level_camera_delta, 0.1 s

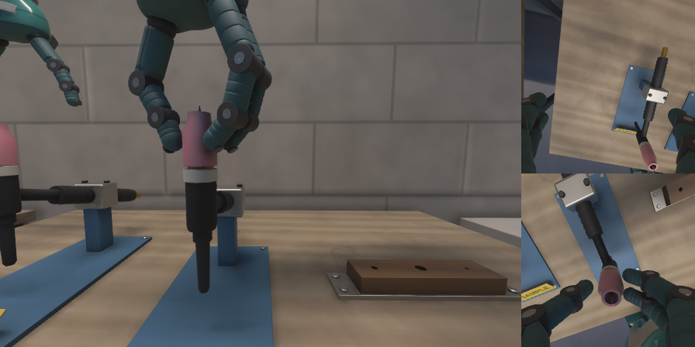R -52 -18 169, 1 100 1, 94 0 -35, 31, tips 0 -25 145, 12 23 146, -12 24 146. L -385 -95 339, 0 100 0, 99 0 15, 126, tips 0 75 145, 12 -74 147, -12 -74 147. Base. Camera 161, 0 9 100, 100 0 0

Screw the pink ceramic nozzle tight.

R500500499500444499500t500500500i500500500m500500500 L500500500 B500500500
